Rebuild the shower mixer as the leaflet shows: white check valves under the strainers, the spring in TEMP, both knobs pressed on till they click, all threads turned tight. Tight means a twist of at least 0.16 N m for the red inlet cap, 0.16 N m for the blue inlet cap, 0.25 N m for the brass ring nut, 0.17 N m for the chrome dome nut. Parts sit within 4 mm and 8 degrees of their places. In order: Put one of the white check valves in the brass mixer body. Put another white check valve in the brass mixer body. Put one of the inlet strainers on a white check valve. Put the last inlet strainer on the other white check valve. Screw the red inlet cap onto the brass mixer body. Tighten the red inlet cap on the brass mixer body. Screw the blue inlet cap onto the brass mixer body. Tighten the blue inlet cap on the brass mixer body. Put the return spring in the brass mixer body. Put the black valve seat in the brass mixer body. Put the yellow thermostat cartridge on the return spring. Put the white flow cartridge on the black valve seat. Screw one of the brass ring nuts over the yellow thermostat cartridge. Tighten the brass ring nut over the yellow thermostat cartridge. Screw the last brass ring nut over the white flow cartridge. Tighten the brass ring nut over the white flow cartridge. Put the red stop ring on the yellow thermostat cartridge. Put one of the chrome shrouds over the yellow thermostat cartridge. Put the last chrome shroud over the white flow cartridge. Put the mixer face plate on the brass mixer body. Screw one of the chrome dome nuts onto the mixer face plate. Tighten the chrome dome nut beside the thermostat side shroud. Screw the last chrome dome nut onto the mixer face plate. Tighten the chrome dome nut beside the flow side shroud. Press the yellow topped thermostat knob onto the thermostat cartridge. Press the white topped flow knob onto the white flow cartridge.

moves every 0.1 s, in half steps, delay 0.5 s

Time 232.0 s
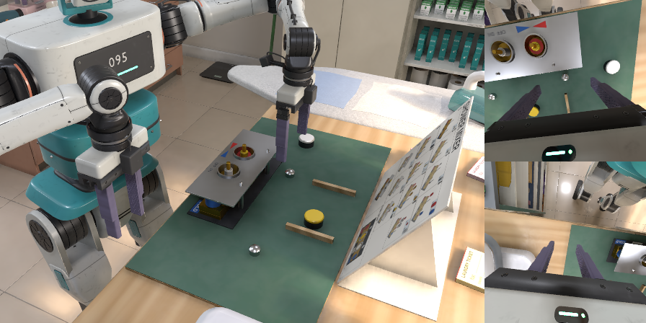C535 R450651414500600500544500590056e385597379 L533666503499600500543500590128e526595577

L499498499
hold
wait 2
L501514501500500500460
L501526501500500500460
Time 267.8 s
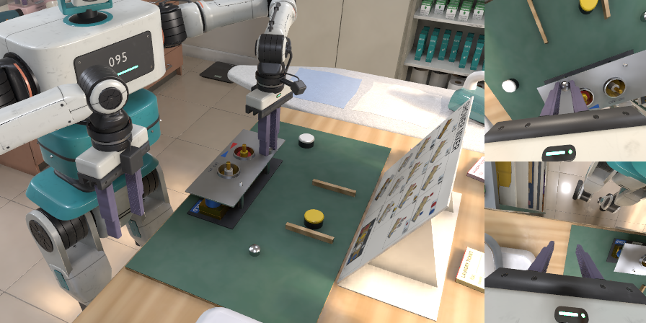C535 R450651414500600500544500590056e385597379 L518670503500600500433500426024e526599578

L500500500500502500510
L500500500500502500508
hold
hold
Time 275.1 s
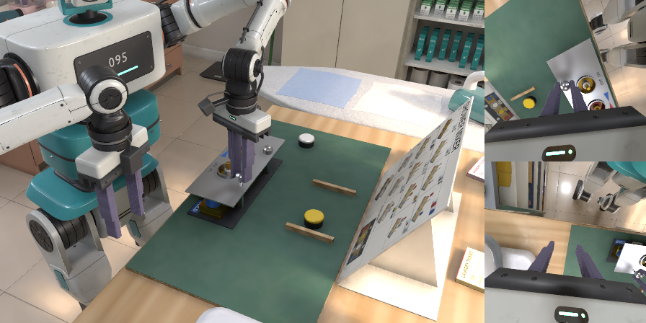C535 R450651414500600500544500590056e385597379 L501666469500600500429501570024e522574538

hold
L500502500500548500500
L500502500500596500500e507514504
L500502500500612500500
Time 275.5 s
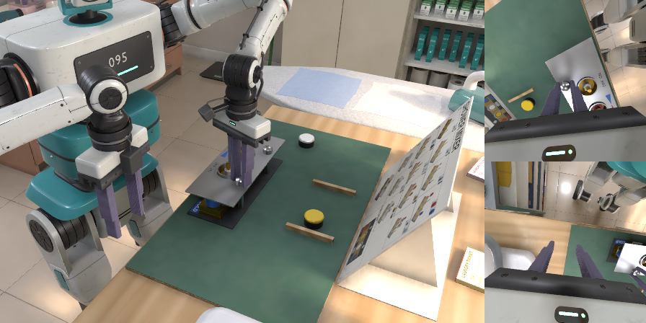C535 R450651414500600500544500590056e385597379 L501669469500600500429500570024e523576537

L500502500500614500500
L500502500500616500500
L500502500500616500500e506514502
L500502500500614500500
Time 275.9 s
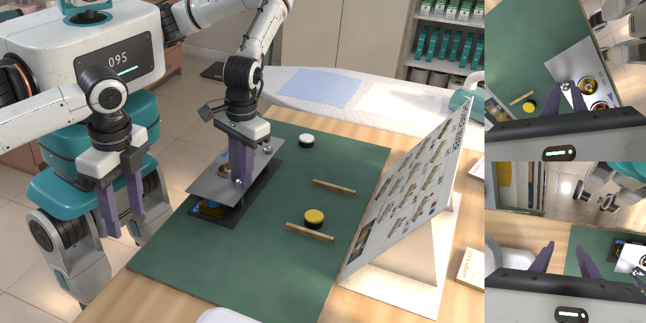C535 R450651414500600500544500590056e385597379 L501669469500600500448500585024e524578537

L500502500500614500500
L500502500500614500500e506518502
L500502500500614500500
L500502500500614500500e504514501
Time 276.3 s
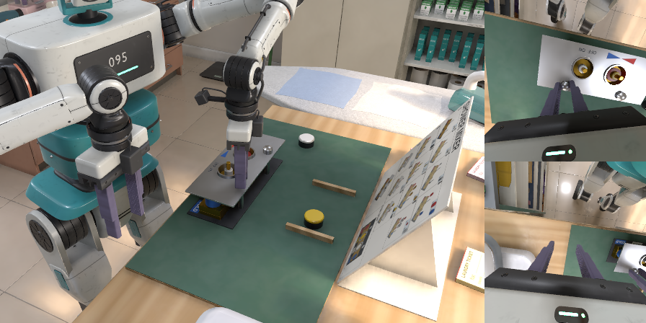C535 R450651414500600500544500590056e385597379 L501669469500600500532500595024e526582538

L500502500500614500500
L499502501500614500500
L499502501500614500500e504512504
L499502501500614500500
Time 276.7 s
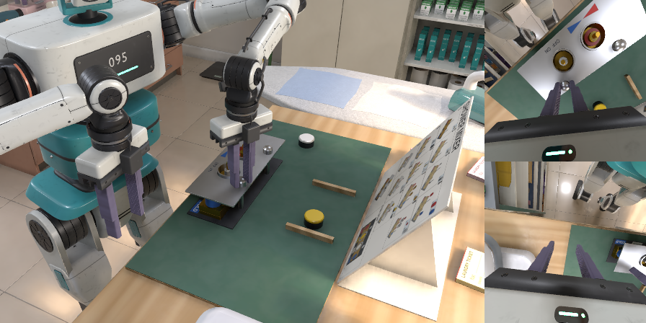C535 R450651414500600500544500590056e385597379 L501670469500600500593500537024e527586538

L499502501500614500500e504512504
L499502501500614500500
L499502501500614500500e503510503
L500502503499614501500
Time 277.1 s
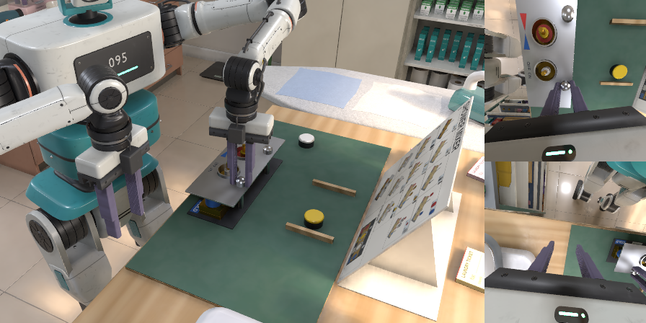C535 R450651414500600500544500590056e385597379 L501670469500600500588500453024e528589538

L500502503500614500500e503510503
L500502503500614500500
L501502501500614500500
L501502501500614500500e501510501
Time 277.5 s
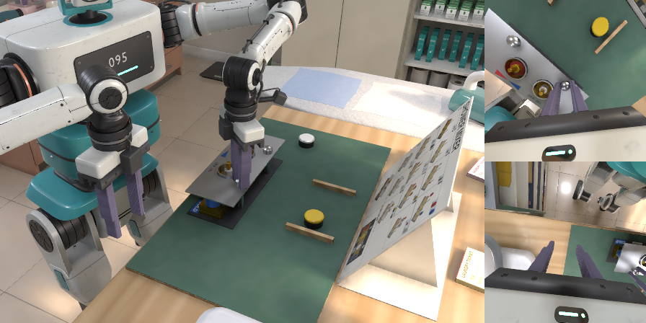C535 R450651414500600500544500590056e385597379 L501670469500600500532500405024e528591538

L501502501500614500500
L501504501500614500500e500504500
L501504501500606500500
L501502501500566500500
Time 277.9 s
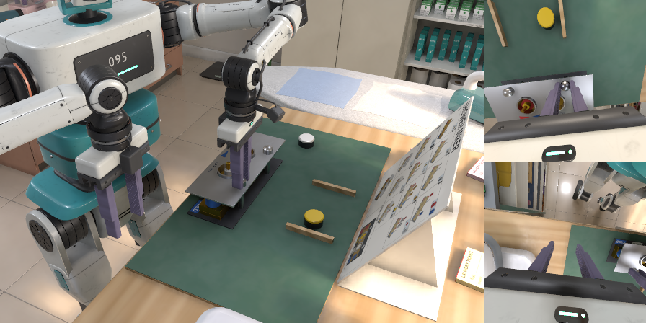C535 R450651414500600500544500590056e385597379 L501670469500600500440500420024e529594539

L501502501500524500500
hold
hold
L501504501500498500510
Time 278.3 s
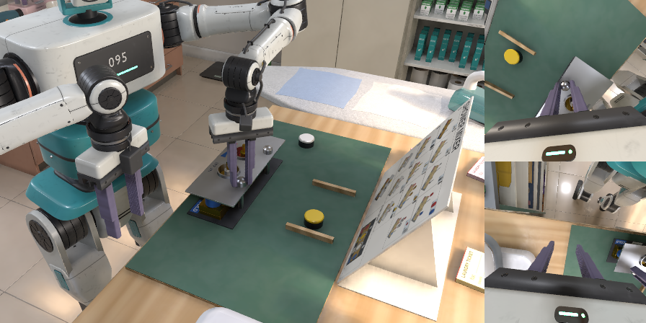C535 R449651414500600500544500590056e385597379 L501670469500600500400500494024e529595539

L501504501500498500507
hold
hold
L500502500
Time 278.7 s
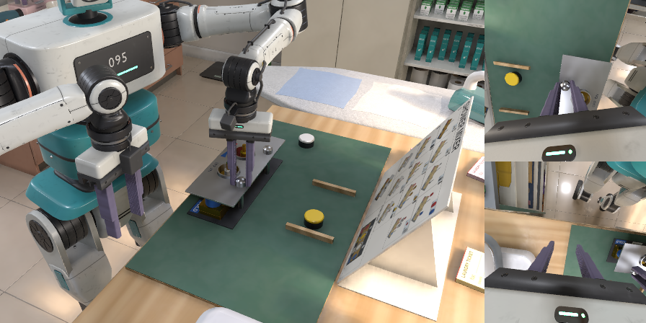C535 R450651414500600500544500590056e385597379 L501670469500600500401500514024e529596539

hold
L499498499500492500500
L500498500500452500500
L500500500500408500500e499492499
L500500500500388500500
L500500500500386500500e499488501
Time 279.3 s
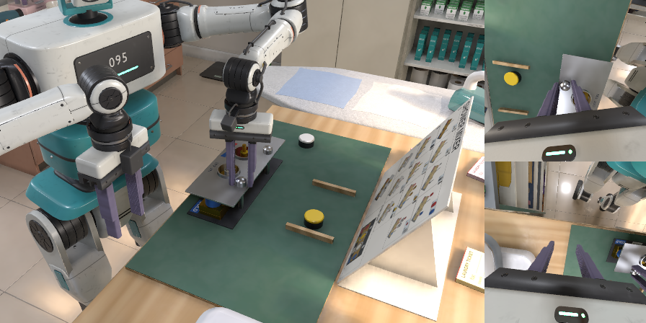C535 R450651414500600500544500590056e385597379 L501670470500600500401500514031e529596539

L500500500500386500500
L501500499500386500500
L501500499500384500500e497488497
L500500500500384500500
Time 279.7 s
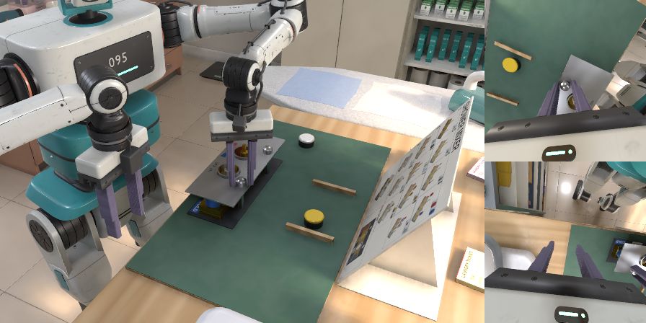C535 R450651414500600500544500590056e385597379 L501670470500600500405500468031e529595539

L499498501500386500500
L500500500500386500500e497486500
L500500500500386500500
L499500499500386500500
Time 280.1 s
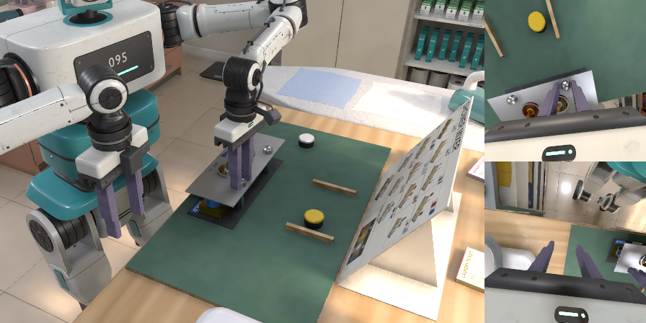C535 R450651414500600500544500590056e385597379 L501670469500600500464500407031e529593539

L499500499500386500500e497486500
L500500500501386501500
L500500500501384501500e496484499
L501500501500384500500
